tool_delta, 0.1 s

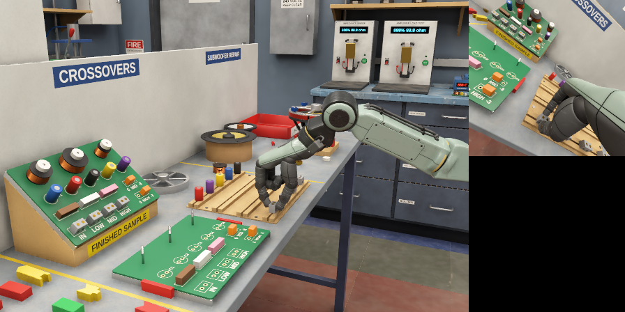R 92 391 962, -4 100 3, -87 -5 49, 3, tips 19 40 148, 21 71 150, 8 53 89, -13 48 79. Base. Camera 1279, 0 28 96, 100 0 0

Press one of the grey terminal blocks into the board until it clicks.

R500500500500500500497t502520494i503481493m500499496r500500497
